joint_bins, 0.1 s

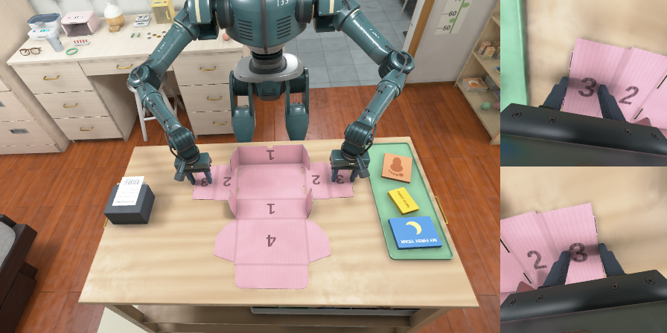R joints 59 41 -72 80 72 -81 37, 512 -238 15, 0 7 -100, 0 -100 -7, 51. L joints 59 41 -71 79 71 -82 35, 516 250 14, -1 -6 -100, 1 -100 6, 52. Torso joints 430. Base. Camera 1147 34 867, -63 -9 -77, -4 100 -9

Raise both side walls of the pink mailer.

128 128 128 129 128 127 129 115 128 128 128 129 128 127 129 117 128 128 128 128
